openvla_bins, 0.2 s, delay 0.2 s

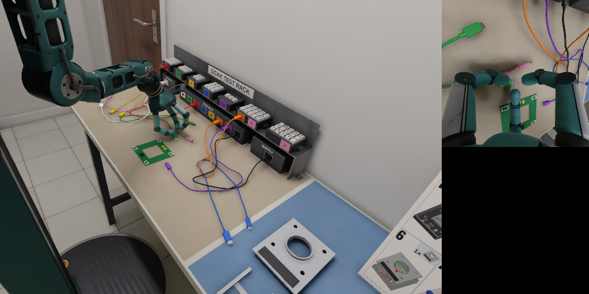R -147 -56 923, 42 82 38, 10 37 -92, 24, tips 0 -21 137, 18 10 136, -18 10 136. Base. Camera 554, 9 -79 -60

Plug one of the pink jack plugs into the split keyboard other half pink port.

140 135 130 129 132 133 28 128 130 126 126 126 126 131 126 126 128 128 128
